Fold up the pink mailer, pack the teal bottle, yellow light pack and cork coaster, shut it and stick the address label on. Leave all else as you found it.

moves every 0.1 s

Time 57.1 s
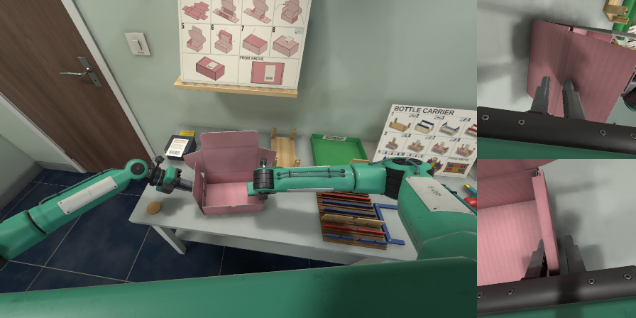C550 R524676350503594534600494507024e610600316 L460656343579561506561421504019e360606268 E496550

L530492502500500503523
L523495501500500504500
L516500500500500506526e507496516
L513506500499500511500
L511510500499500515510
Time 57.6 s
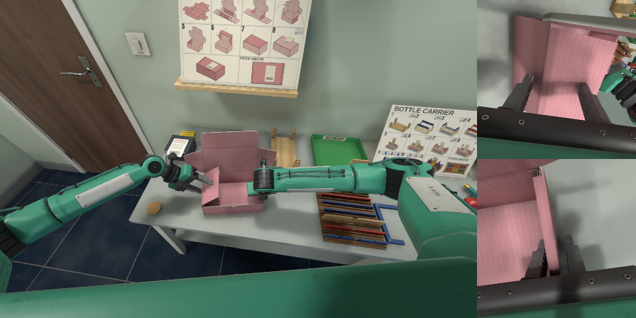C550 R524676350503594534600494507024e611601316 L471656344570572505572430505072e365606277 E496550

L508511500499500518500
L505511500499500519500
L503510500499500519500
L501509500498500519493
L500509500498500519500
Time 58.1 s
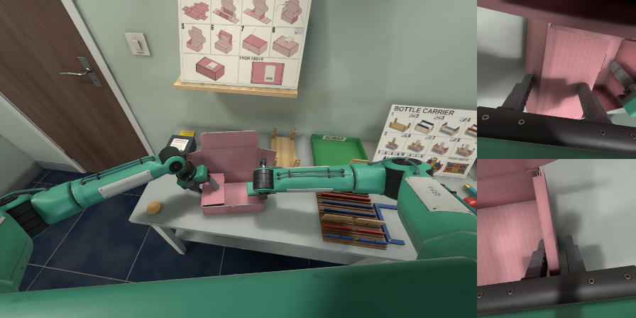C550 R524676350503594534600494507024e610601316 L473661344544590503589456506066e373604289 E496550

L498510500499500519494
L498510500499501519500
L498510499498501519491
L496510499498500519500e522495522
L495510499498500518491
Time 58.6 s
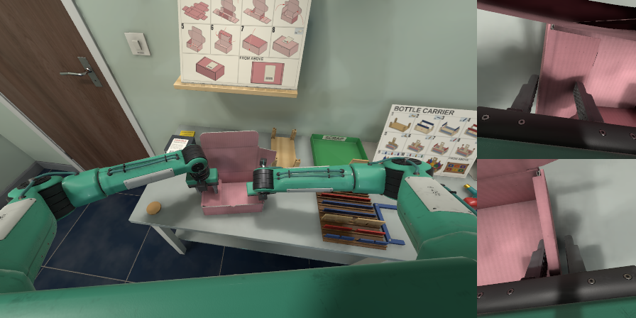C550 R524676350504594533600494507024e610600316 L472666344506600501600494506045e384601302 E496550

L492508499499500519500
L490505499499500518490
L488501498499500512487
L489500499500500504490
L493504501505500496488
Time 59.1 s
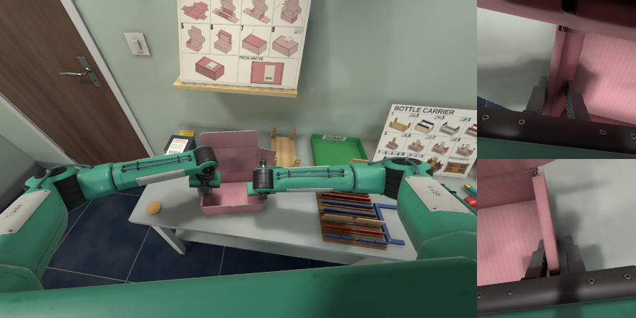C550 R524676350504594533600494507024e610600316 L467668343488599501599512506025e390600307 E496550

L496511504510501491500
L497517505514501492492
L497521505516500495500
L496523503517500499500
L496522501516500502500e496510490
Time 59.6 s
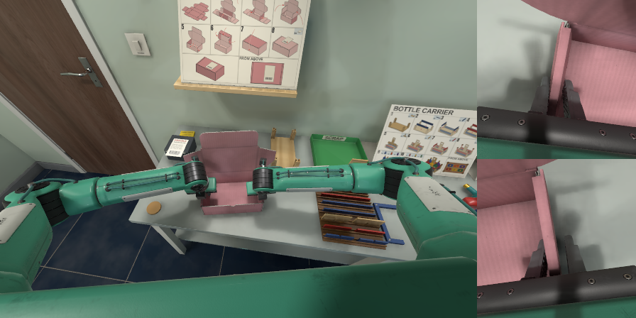C550 R524676351504594533600494507024e609601316 L468672346501596528600498506019e382603299 E496550

L496522500511500502500
L495521499503500502493
L495520499
L495520499498499502490
L495520499498500502490
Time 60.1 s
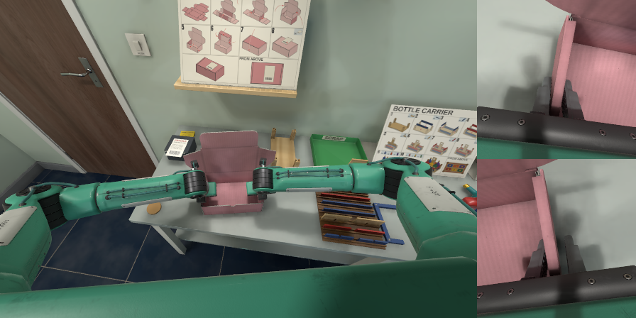C550 R524676351504594533600494507024e609601317 L467675346500594535600498507014e381605298 E496550

L496519499499500502492
L498514499499500502494
L498514499499500501500
L499514499499500500503
L499514499
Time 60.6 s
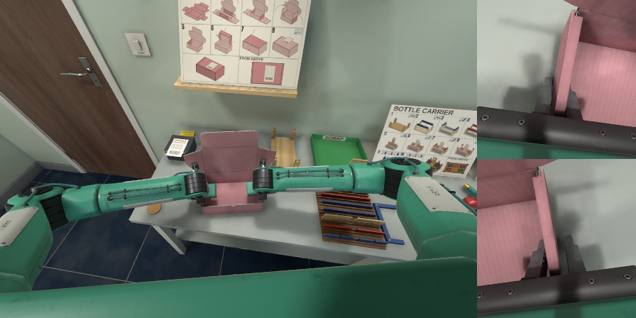C550 R524676351504594533600494507024e610601316 L467677346499594534600499506013e382606297 E496550

L499512499500500501500
L497510500501500502511
L496510500501500505500
L494509500501500508500
hold
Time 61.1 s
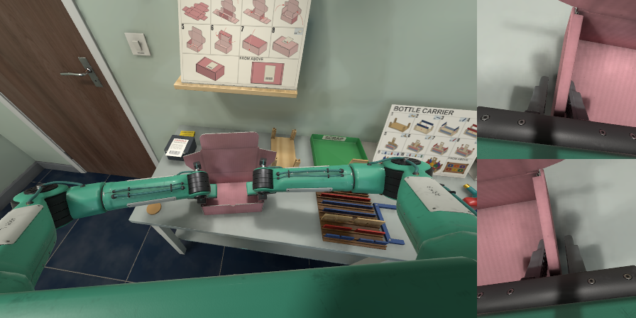C550 R524676350504594533600494507024e610601316 L466677345492594532600506506024e383605299 E496550

hold
L498509501502500501500
hold
R502505500 L498506500
R502489498 L498489499
R502468497e506485504 L499469498e494487504
R501450497e508476507 L500451497e492479507
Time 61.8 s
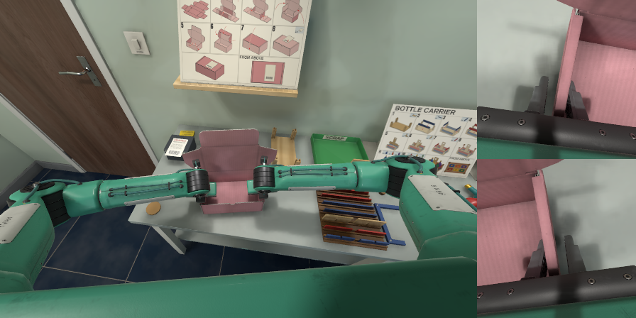C550 R524669348504594534600493506024e611597315 L465671344491594532600507506024e382602298 E496550

R503445497e508475506 L498446495e491477506
R511449498500499500500e514474502 L490452492e486478500
R521453500499499499540 L479460487499500500516e478479492
R539462502497499498540 L462475480498499501500e466481478
R551468502497498498534 L450485473497499501500e457481465
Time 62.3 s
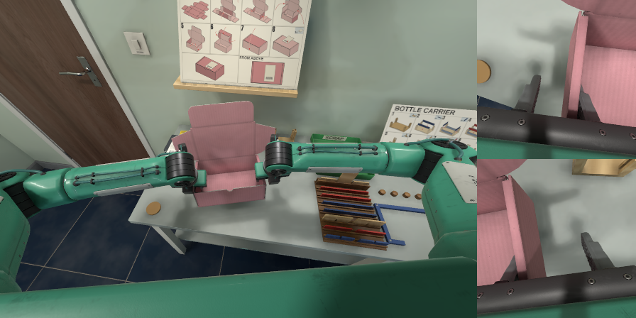C550 R530643347499594533599497511079e621583315 L460646338496594533600502505049e372591296 E496550

R565471504497499496500 L436493468496499504500e452479454
R502500500500500500504 L499500500500501500500
L498499500500500501500
hold
hold
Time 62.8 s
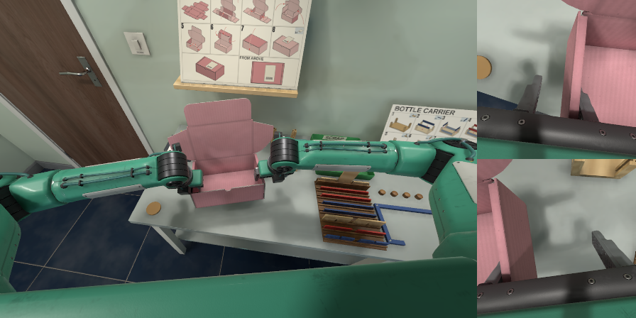C550 R531641347499594533599497513099e623582314 L460644337499594533600499505042e370591295 E496550

hold
R505504501501504500485 L499504508501504502500
R508508502503507501500 L502508518503507502500
R511515503505509500500 L502515524505508502500
R513521503505511500500 L502521528506510503500e506503504
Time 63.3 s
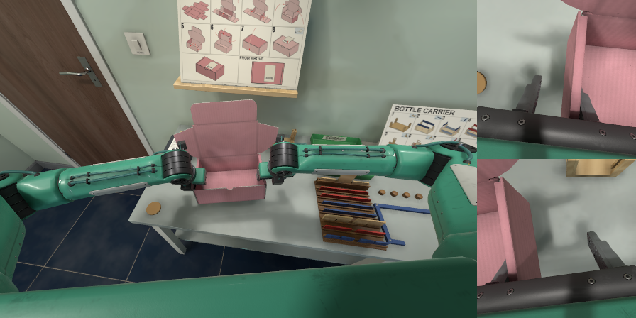C550 R532644347501593537600497504086e623585313 L462647344502593537600500497042e372592296 E496550

R512527502505512501500 L503526531506511503500e508504506
R511531502506512501500 L503528531506511503500
R510533501505511500500e498518494 L503531527506510503500
R509533501504509500500e497515495 L502531524505509502500
R507530500503507500500 L500528517504506502500
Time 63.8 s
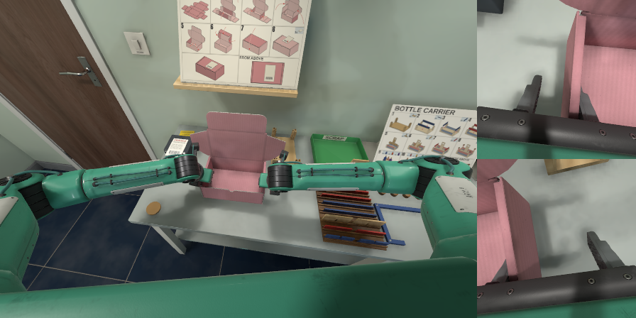C550 R536661349507589545599500484086e621594310 L467662359508589545597503477042e378596299 E496550

R506528499502505500500 L498526512503504502500
R505522499 L496521506
R504517499 L495517502
R504513498 L494514501
R504511498 L494512501
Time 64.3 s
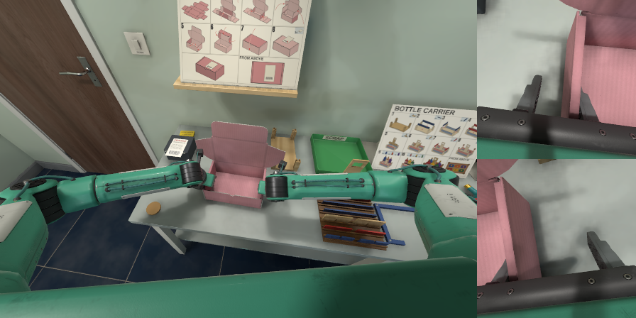C550 R536672349509588546598501480086e620600308 L468673362510588547596504473042e380601298 E496550

R504507499
R504503499500501500524 L494503500501500502520
R502500499 L494502500
R499498500 L496501500
L499501500
